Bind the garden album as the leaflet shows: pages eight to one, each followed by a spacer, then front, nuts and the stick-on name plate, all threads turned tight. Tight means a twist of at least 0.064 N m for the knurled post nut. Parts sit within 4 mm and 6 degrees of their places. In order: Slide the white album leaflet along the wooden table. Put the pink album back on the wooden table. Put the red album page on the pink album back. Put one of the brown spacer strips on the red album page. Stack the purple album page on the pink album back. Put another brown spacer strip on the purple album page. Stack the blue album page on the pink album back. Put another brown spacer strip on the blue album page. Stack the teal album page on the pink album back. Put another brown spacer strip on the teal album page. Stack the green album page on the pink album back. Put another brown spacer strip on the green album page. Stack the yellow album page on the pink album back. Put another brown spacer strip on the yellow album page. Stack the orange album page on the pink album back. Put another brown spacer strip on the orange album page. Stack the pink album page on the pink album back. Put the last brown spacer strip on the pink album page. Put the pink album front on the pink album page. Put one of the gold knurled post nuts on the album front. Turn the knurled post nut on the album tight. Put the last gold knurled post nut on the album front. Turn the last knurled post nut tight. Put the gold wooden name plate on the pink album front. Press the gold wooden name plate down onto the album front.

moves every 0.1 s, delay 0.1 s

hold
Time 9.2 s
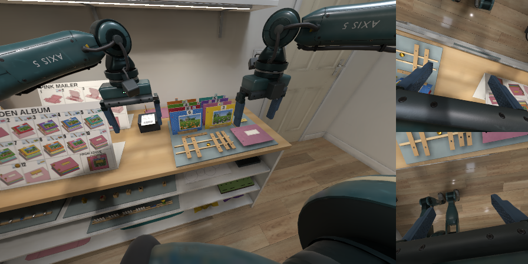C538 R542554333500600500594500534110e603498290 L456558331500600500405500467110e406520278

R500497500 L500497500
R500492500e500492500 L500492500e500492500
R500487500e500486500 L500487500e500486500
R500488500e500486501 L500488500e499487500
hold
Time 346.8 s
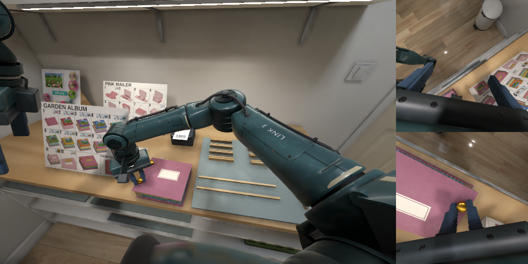C538 R445612320500600500405500469018e518538321 L411545294469593479445500584108e390491241

R500500500500556500500
R500500500500556500500e499494499
R500500500500555500500
R500500500500555500500e499495499
R500500500500556500500
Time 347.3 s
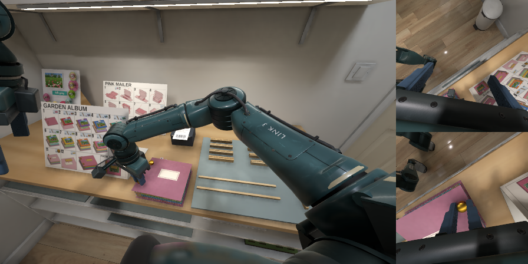C538 R445612320500600500417500555019e517537321 L411545294469593479445500584108e390491240

R500500500500556500500e497492498
R500500500500555500500
R500500500500555500500
R500500500500556500500e497494498
R500500500500556500500
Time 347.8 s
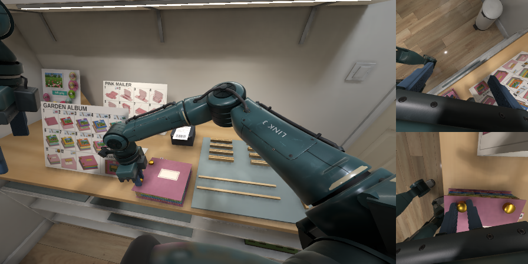C538 R445612320500600500512500599019e516533320 L411544294469593479445500584108e390491240

R500499500500555500500
R500499500500555500500e498493498
R500499500500555500500
R500499500500556500500
R500499500500556500500e497492497
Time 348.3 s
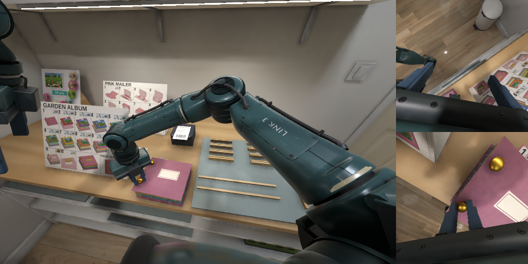C538 R445612320500600500585500553019e515530319 L411544294469593479445500584108e390491240

R500499500500555500500
R500499500500555500500e497490496
R500499500500555500500
R499499500500555500500e495491495
R499499500500556500500
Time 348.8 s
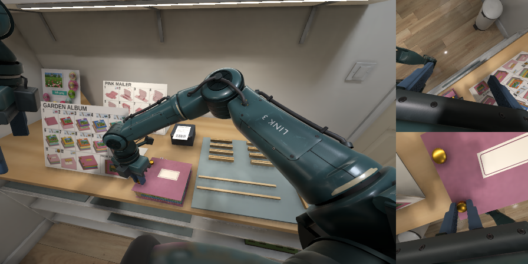C538 R445612320500600500586500449019e513526317 L411544294469593479445501584108e390491240

R500499500500552500500e495489494
R500499500500533500500
R500499500500513500500
hold
hold
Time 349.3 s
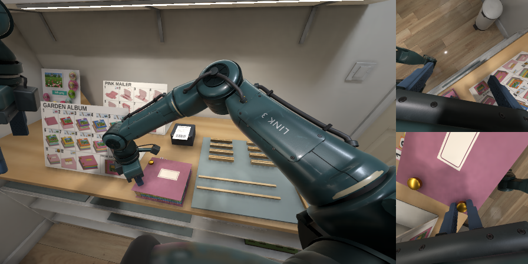C538 R445612320500600500551500414019e512523316 L411544294469593479445501584108e390491240

hold
hold
R500498500
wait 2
R500498499500478500510
R500498499500456500508
R500500500500446500500e506508505
R500501500500445500500
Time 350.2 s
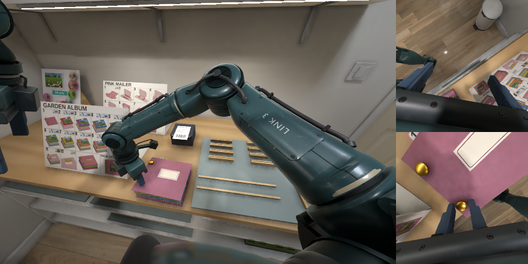C538 R445611320500600500586500449027e513525317 L411544294469593479445500584108e390491240

R500501500500444500500
R501501500500444500500e503509504
R501500501500445500500
R500500500500445500500e502505502
R500500499500445500500
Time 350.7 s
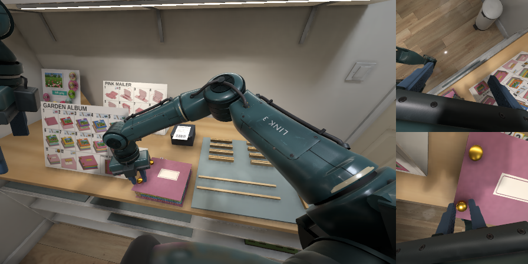C538 R445611320500600499590500544027e515530319 L411545294469593479445500584108e390491240

R500500500501444500500
R500501500501444500500e502507502
R500500500500445500500
R500500500500445500500e500504501
R500500500500445500500
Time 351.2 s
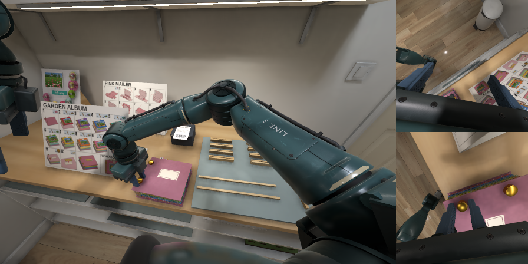C538 R445611320500600500511500599027e517533320 L411544294469593479445501584108e390491240

R500500500500445500500
R500500500500445500500e500505501
R500500500500444500500
R500500500501444500500
R500500500500445500500e502505501
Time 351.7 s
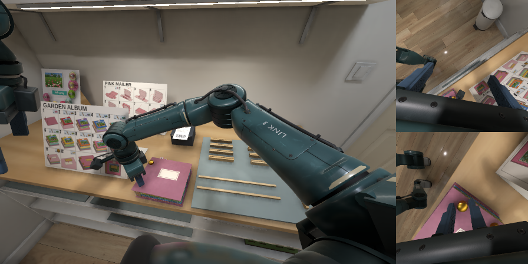C538 R445611320500600500423500563027e517536321 L411544294469593479445500584108e390491240

R500500500500445500500
R500500500500445500500e502504501
R501500500500445500500
R500500500500445500500e500502500
R500501500500444500500
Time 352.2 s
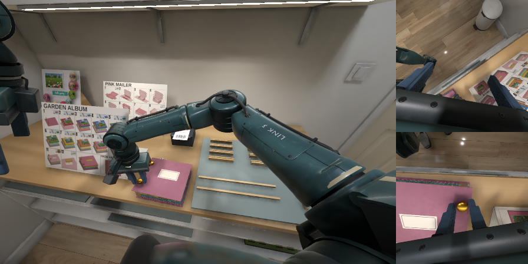C538 R445612320500600500405500470027e518538321 L411545294469593479445500584108e390491241

R500500500500444500500
R500500500500445500500e501500500
R500500500500445500500
R500500500500448500500
R500500500500466500500
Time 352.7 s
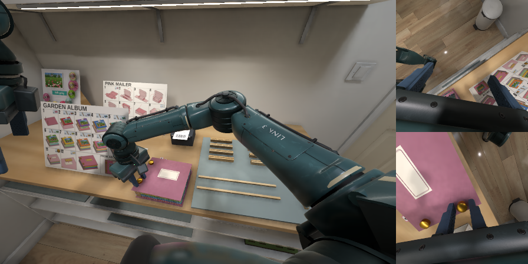C538 R445611320500600500464500407027e518539321 L411544294469593479445500584108e390491240

hold
hold
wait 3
R500501500
hold
R500501500
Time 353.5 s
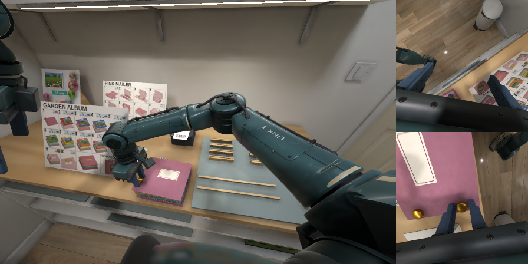C538 R445611320500600500483500401027e518540322 L411544294469593479445500584108e390491240

hold
hold
R500500500500522500486e501498500
R500500500500544500500
R500500500500554500500e499494499
R500500500500555500500
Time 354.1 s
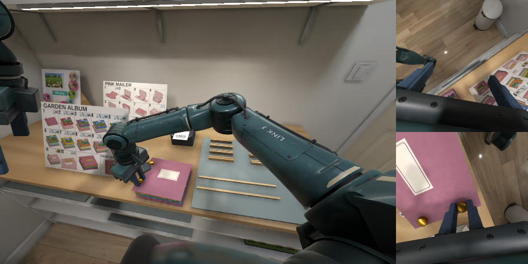C538 R445612320500600500446500416019e518539321 L411545294469593479445500584108e390492240

R500500500500556500500
R500500500500556500493e501497500
R500500500500555500500
R500500500500555500504e498494499
R501500500500556500500
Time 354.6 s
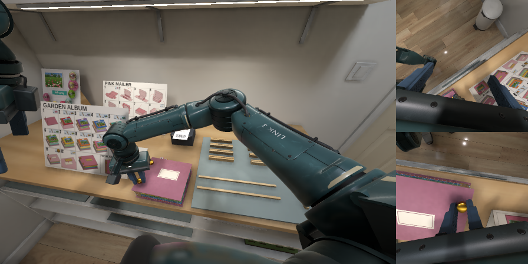C538 R445612319500600500400500499019e518537321 L411544294469593479445500584108e390491240

R501500500500556500500
R501500500500556500500e498494499
R500500501500555500500
R501499501500555499500
R500499500500556499500
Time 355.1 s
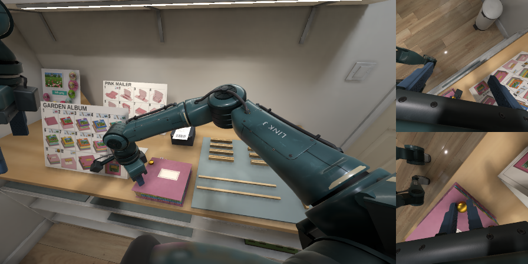C538 R445612320500600500445500584019e517535321 L411544294469593479445500584108e390491241

R500499500500556500500e497492498
R500499500500555500500
R500499500500555500500
R500499500500556500500e498493498
R499499500500556500500
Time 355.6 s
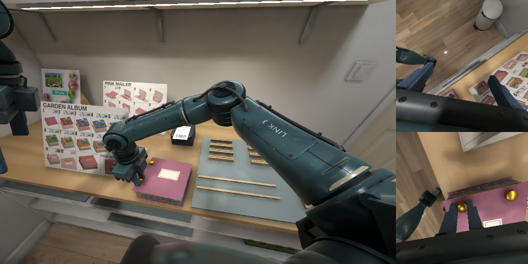C538 R445612320500600500531500595019e516533320 L411544294469593479445500584108e390491240

R499499500500555500500
R499499499500555500500e497492497
R500499499500555500500
R500499499500556500500
R500499500500556500500e497492497
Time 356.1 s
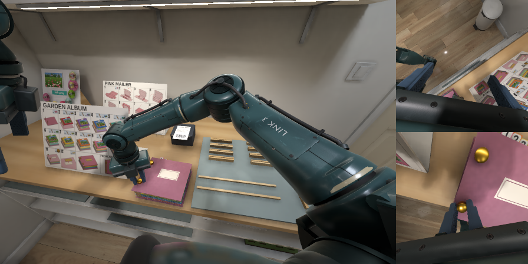C538 R445612320500600500599500516019e515529319 L411544294469593479445500584108e390491240

R499499500500555500500
R499499500500555500500e496489495
R500499500500555500500
R500499500500552500500
R500498500500534500500
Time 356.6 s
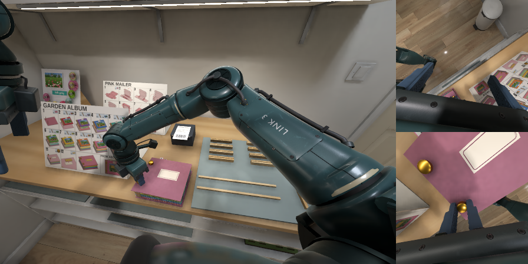C538 R445612320500600500567500426019e513525317 L411545294469593479445500584108e390491240

hold
hold
hold
R500499500
hold
R500498500
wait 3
R500498500501478500510e501499500
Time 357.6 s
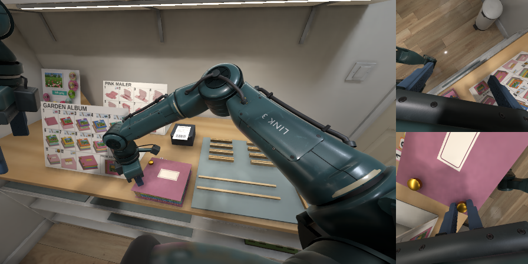C538 R445612320500600500551500414019e513524316 L411545294469593479445500584108e390491240

R500498500501456500508
R500499500500446500500
R501501499499445499500e504509504
R500501500500444500500
R500500500500444500500
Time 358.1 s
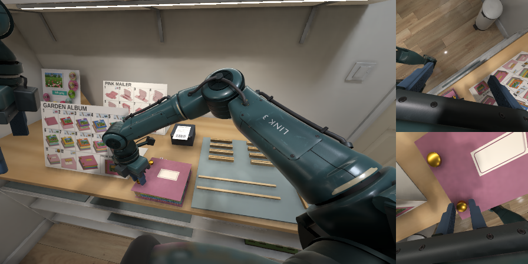C538 R445611319500600500597500476027e514527318 L411544294469593479445501584108e390491240

R501501500500445500500e502507503
R500501500500445500500
R500500500500445500500
R500500500500444500500e502506502
R500500500500444500500
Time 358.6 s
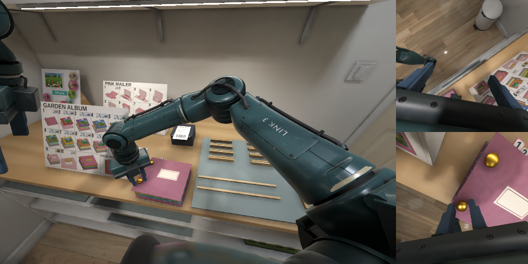C538 R445611320500600500573500568027e516531320 L411544294469593479445500584108e390491240

R500500500501445500500
R500500500501445500500e502507502
R500500500500444500500
R500500500500445500500e501504501
R500500500500445500500
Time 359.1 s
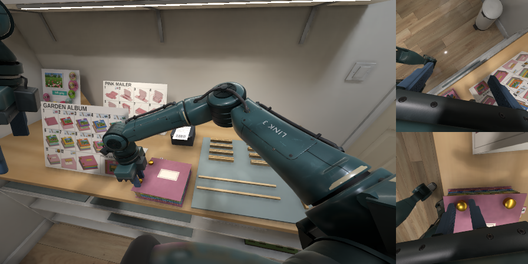C538 R445611320500600500482500598027e517535321 L411545294469593479445500584108e390491240

R500500500500444500500e499502500
R500500500500444500500
R500500500500445500500
R501501500500445500500
R501501500501445500500e502502501
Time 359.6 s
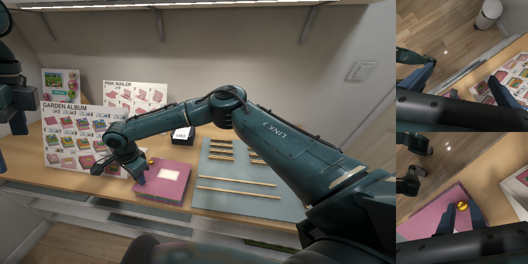C538 R445611319500600500412500547027e518536321 L411544294469593479445501584108e390491240

R500500500500445500500
R499500500500444500500
R500500500500444500500e499502500
R500500500500445500500
R500500500500445500500
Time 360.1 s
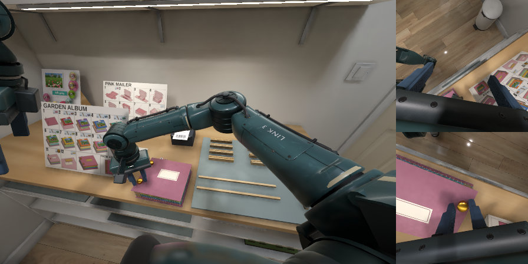C538 R445611320500600500418500443027e518539321 L411545294469593479445501584108e390491240

R500500500500444500500e502504501
R500500500500448500500
R500500499500467500500
R500501500500487500500
R500500500
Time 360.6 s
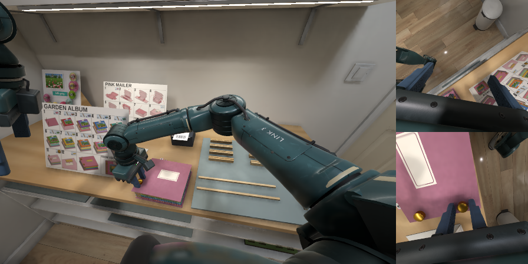C538 R445613320500600500481500402027e518541322 L411546294469593479445500584108e390492241

hold
hold
hold
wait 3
R500500500500522500486
R500500500500544500500
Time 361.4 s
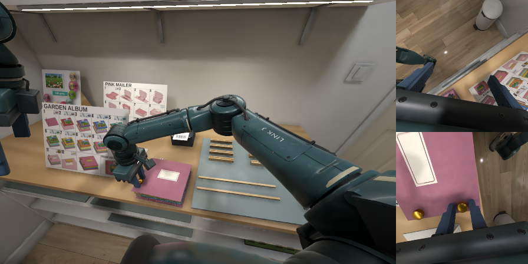C538 R445612319500600500473500404025e518542322 L411545294469593479445500584108e390492241

R500501500500555500500e499498500
R500501501500556500500
R500501501500555500500
R500500501500555500492e500496500 Le500500499
R501500501500556500500
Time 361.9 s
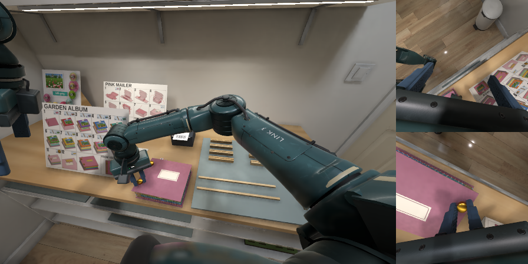C538 R445612319500600500405500470019e518541322 L411546294469593479445500584108e390492241

R501500501500556500500
R501500501500556500500e500496500
R501500501500555499500
R500500500500555499500
R500500500500556500500e498496499
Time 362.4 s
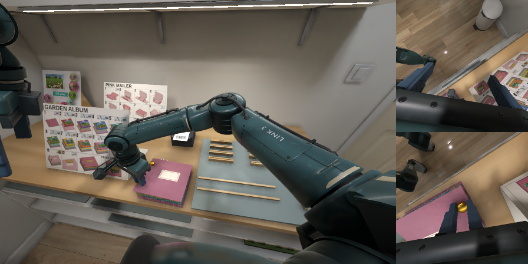C538 R445613320500600500423500564019e518540321 L411546294469593479445500584108e390492241

R501500499500556500500
R501500499500555500500
R500500500500555500500e498496499
R500500500500556500500
R500500500500556500500e499494499
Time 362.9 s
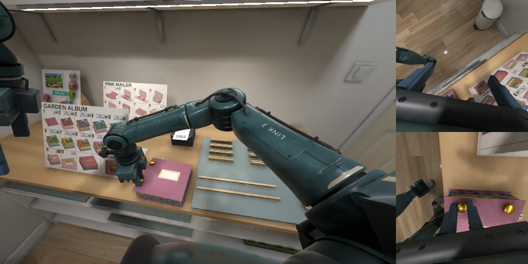C538 R445612320500600500512500599019e517537321 L411545294469593479445500584108e390491241

R500500499500555500500
R500500499500555500500
R500500499499555500500e499496499
R500500499499555500500
R499500499500556500500e498494498
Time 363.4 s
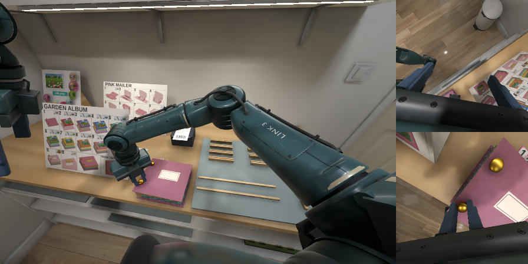C538 R445613320500600500590500544019e517535321 L411546294469593479445501584108e390492241

R499500499500556500500
R499500499500555501500e497492498
R499500500500555501500
R499499500500556500500
R499499500500556500500e497492497
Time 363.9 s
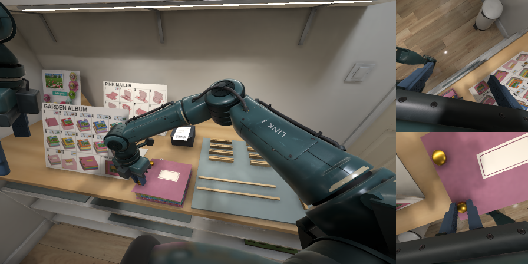C538 R445613320500600500586500448019e516532320 L411545294469593479445500584108e390491241

R499499500500552501500
R499499500500533500500
R499499500500513500500
hold
hold
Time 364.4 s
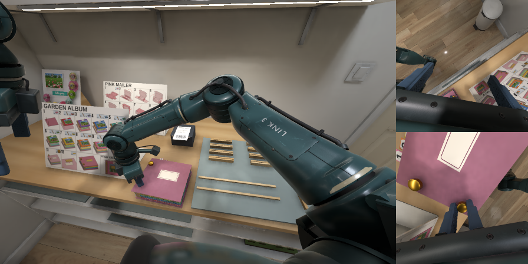C538 R445613319500600500550500414019e515530319 L411545294469593479445500584108e390491240

R500499500500478500510
R500499500500456500508e502505502
R500499500500446500500
R501501500500446500500
R500501500500446500500e503506502
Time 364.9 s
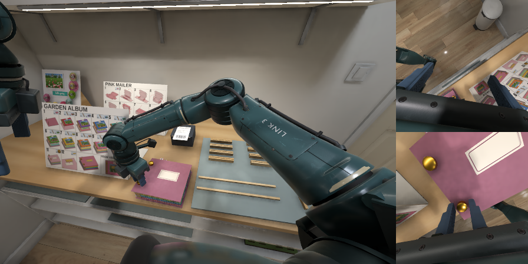C538 R445612319500600500594500465027e516533320 L411545294469593479445500584108e390491241

R500501501500445500500
R500500500500445500500e501504501
R501500500500446500500
R500500500500446500500
R500500500500445500500e501504501
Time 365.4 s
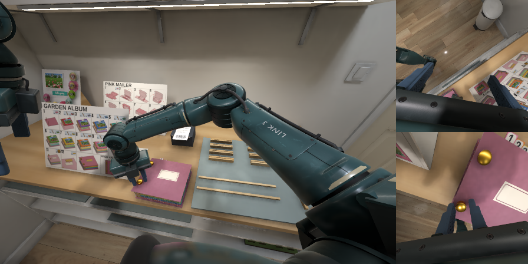C538 R445612320500600500586500550027e517534321 L411545294469593479445501584108e390491241

R500501500500445500500
R500500500500446500500
R500500500500446500500e500502500
R500500500500446500500
R500500500501445500500
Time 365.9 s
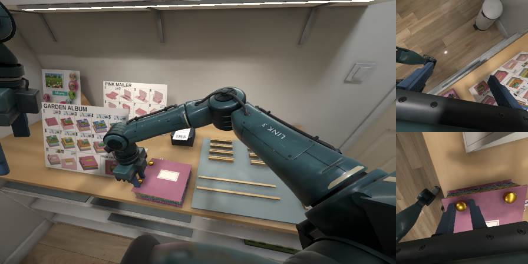C538 R445612320500600500496500600027e517536321 L411545294469593479445501584108e390491240

R500500500500445500500
R501500500500445500500e501503501
R500500500500446500500
R500500500500446500500e501500500
R500501500500445500500
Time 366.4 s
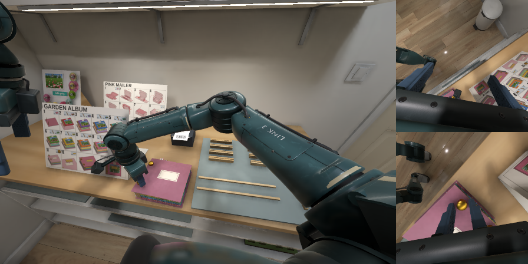C538 R445613320500600500415500553027e518539321 L411546294469593479445500584108e390492241

R500500500500445500500
R500500500500446500500e500502500
R500500500500446500500
R500500500500445500500
R500500500500445500500e501502501
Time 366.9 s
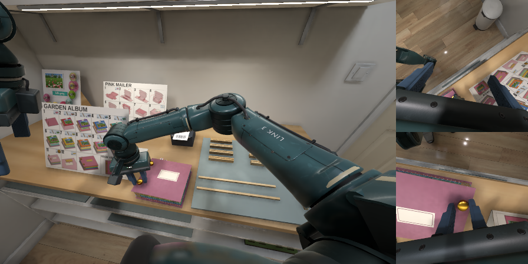C538 R445613320500600500409500458027e518541322 L411545294469593479445500584108e390491241

R500500500500446501500
R500500500500446501500e501499501
R500500500500449500500
R500500500500467500500
R500500500500487500500
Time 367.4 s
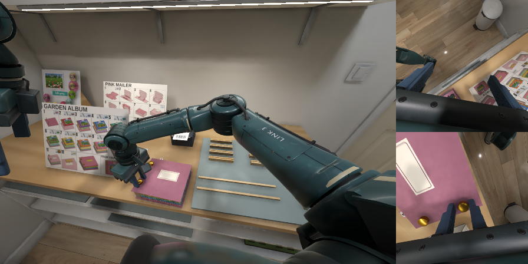C538 R445613320500600500472500404027e519542322 L411545294469593479445500584108e390492241

R500500500
hold
R500500500500504500486
R500500500500522500500
R500500500500542500500
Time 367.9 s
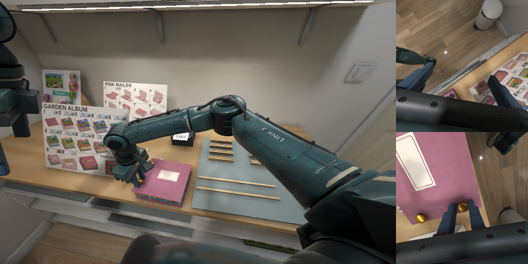C538 R445612320500600500463500407019e519542322 L411545294469593479445500584108e390492241

R500500500500552500500e498497500
R500500501500554500500
R500500501500555500493
R501500501500555500500e499496500 Le500500500
R501500501500554500500
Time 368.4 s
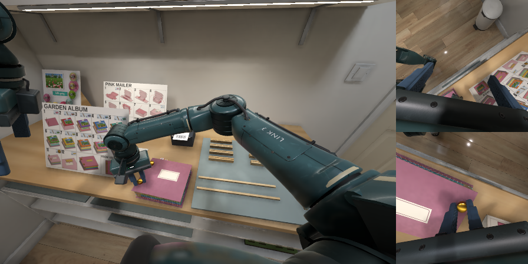C538 R445613320500600500403500477019e518541322 L411546294469593479445500584108e390491241

R501500500500554500500
R500500500500555499500e499498499
R500500500500553499500
R501500500500540500500e499495499 Le501499500
R501500500500526500500
